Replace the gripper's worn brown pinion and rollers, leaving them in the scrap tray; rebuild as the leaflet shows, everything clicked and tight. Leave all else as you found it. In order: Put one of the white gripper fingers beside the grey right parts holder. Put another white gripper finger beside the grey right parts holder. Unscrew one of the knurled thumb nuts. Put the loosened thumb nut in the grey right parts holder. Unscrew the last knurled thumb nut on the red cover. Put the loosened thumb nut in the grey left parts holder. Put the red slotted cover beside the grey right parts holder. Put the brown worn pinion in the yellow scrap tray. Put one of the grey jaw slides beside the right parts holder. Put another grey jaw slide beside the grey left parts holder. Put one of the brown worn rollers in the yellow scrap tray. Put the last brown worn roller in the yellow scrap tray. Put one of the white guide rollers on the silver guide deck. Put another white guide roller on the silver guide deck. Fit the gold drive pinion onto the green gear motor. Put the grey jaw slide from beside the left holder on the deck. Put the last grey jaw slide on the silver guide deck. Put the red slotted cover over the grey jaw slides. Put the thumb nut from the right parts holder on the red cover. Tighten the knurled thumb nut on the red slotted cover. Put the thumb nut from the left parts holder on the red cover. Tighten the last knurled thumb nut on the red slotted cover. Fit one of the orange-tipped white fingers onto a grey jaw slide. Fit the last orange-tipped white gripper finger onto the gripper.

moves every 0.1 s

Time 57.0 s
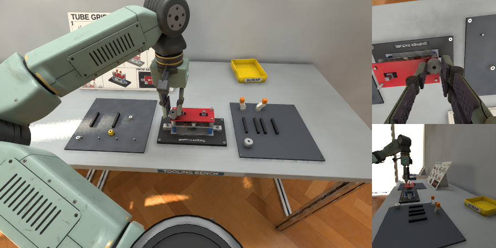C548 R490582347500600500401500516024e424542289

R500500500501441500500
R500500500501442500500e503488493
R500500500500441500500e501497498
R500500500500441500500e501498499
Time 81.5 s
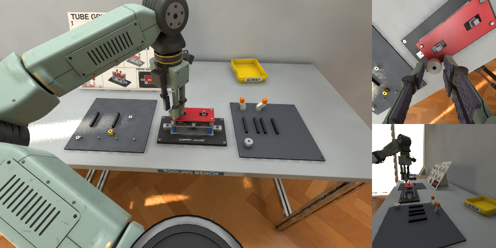C548 R489581347500600500577500436033e424544289

R500500500500562500500e500500500
R500500500500562500500e500503502
R501500500500561500500e500501501
R501500500500562500500e501497499
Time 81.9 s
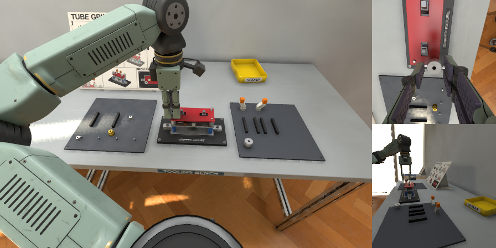C548 R490581347500600500488500401033e424544289

R500500500500562500500e500500500
R500500500500562500500e500500500
R500500500500563500500e500503502
R500500499500562500500e500499499
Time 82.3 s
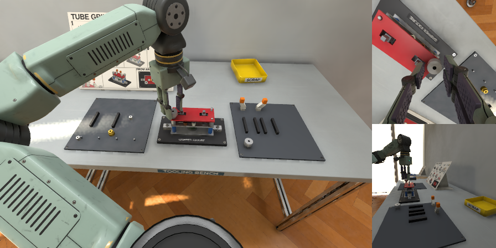C548 R490581347500600500414500448033e424544289

R500500499500561500500e501496498
R500500500500563500500e500500500
R500500500500559500500
R500500500500538500500
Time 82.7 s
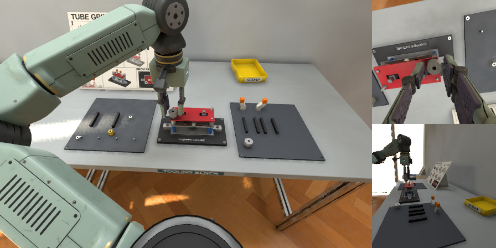C548 R490581347500600500405500532033e424546290

hold
hold
hold
hold
hold
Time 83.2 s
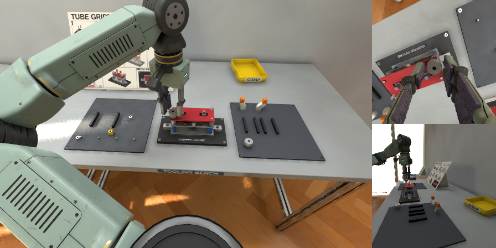C548 R490581347500600500410500544033e424547291

R500501500
hold
hold
hold
R500500500500495500484
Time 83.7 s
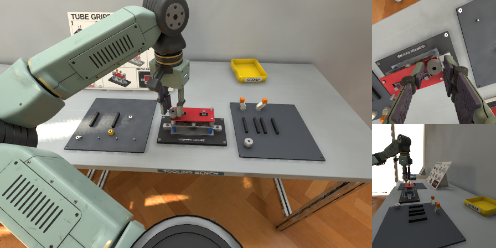C548 R490581347500600500410500544033e424547291

R500500500500486500500
R500500500500467500500
R500500500500449500500e503476488
R500500500500441500500
